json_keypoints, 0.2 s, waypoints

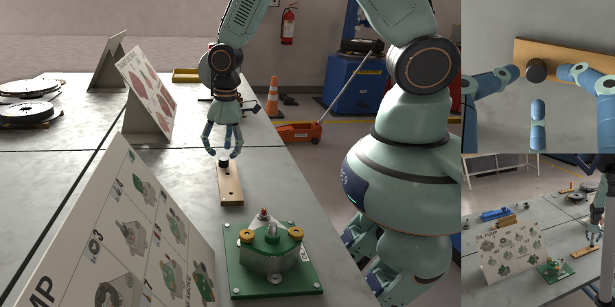R 393 -122 69, 0 0 -100, 28 96 0, 47, tips 0 -31 147, 27 16 147, -27 16 147. Base. Camera 416 678 456, -5 -89 -45, -100 4 2
{"arm": {"points": [392.7, -121.5, 189.2, 383.2, -154.0, 69.3, 402.2, -89.9, 69.1], "thumb": [0.0, -31.3, 146.6], "index": [27.3, 15.6, 146.8], "middle": [-27.4, 15.8, 146.6]}, "base": [0.0, 0.0, 0.000]}

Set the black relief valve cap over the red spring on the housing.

{"arm": {"points": [393.0, -121.0, 185.7, 383.6, -153.5, 65.8, 402.5, -89.6, 65.5], "thumb": [0.0, -31.3, 146.5], "index": [26.8, 15.9, 146.7], "middle": [-27.5, 15.8, 146.6]}, "base": [0.0, 0.1, 0.000]}
